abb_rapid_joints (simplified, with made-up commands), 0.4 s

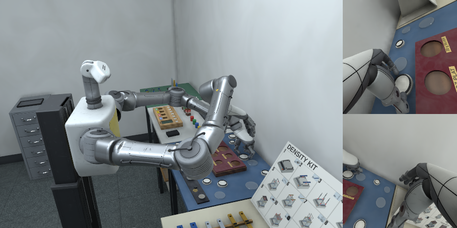R joints 83 51 -46 97 -116 96 -124, 647 -116 273, 0 0 -100, 100 0 0, 104, tips 9 -10 133, 25 112 135, 7 113 135, -11 113 131. L joints 71 44 -73 85 79 -45 4, 757 100 14, 0 0 -100, -62 78 0, 29, tips 14 -19 122, 17 -82 123, 6 -47 81, -11 -44 71. Torso joints 646. Base. Camera 335 -1167 851, 4 91 -40, 100 -7 -6
T_ROB_R: MoveAbsJ [82.7,51.1,-46.1,97.1,-116.0,96.0,-124.2], v10, fine, tool0;
T_ROB_R: g_MoveTo 103.7;
T_ROB_R: Set_thumb [8.8,-10.0,133.1];
T_ROB_R: Set_index [24.9,112.2,134.9];
T_ROB_R: Set_middle [6.5,112.7,135.3];
T_ROB_R: Set_ring [-11.4,113.1,131.4];
T_ROB_L: MoveAbsJ [71.1,43.9,-73.4,85.0,79.4,-44.9,4.4], v10, fine, tool0;
T_ROB_L: g_MoveTo 29.3;
T_ROB_L: Set_thumb [14.5,-18.9,122.4];
T_ROB_L: Set_index [16.6,-82.1,123.5];
T_ROB_L: Set_middle [6.4,-46.8,80.6];
T_ROB_L: Set_ring [-10.7,-43.8,71.1];
Set_torso [646.2];
Set_base [0.0,0.0,0.0];

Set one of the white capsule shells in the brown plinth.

T_ROB_L: MoveAbsJ [71.1,44.0,-73.4,85.1,79.4,-44.9,4.5], v10, fine, tool0;
T_ROB_L: g_MoveTo 21.9;
T_ROB_L: Set_thumb [15.5,-23.9,122.4];
T_ROB_L: Set_index [16.6,-77.1,123.5];
T_ROB_L: Set_middle [6.4,-46.7,80.6];
T_ROB_L: Set_ring [-10.7,-43.9,71.3];
Set_base [-0.1,0.0,0.0];
